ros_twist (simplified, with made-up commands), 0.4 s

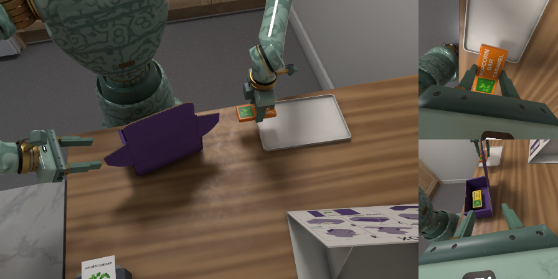R 594 -169 197, -4 82 -57, 100 6 1, 60. L 584 285 93, -1 -1 -100, 97 -24 -1, 49. Base. Camera 1046 -54 876, -47 19 -86, 40 92 -2

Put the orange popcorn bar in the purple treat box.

right_twist: {linear: {x: 0.000, y: 0.000, z: 0.000}, angular: {x: 0.00, y: 0.00, z: 0.00}}
right_gripper: {position: 0.060}
left_twist: {linear: {x: -0.140, y: -0.166, z: 0.067}, angular: {x: 0.02, y: 0.00, z: 0.17}}
left_gripper: {position: 0.047}
cmd_vel: {linear: {x: 0.000, y: 0.000}, angular: {z: 0.000}}
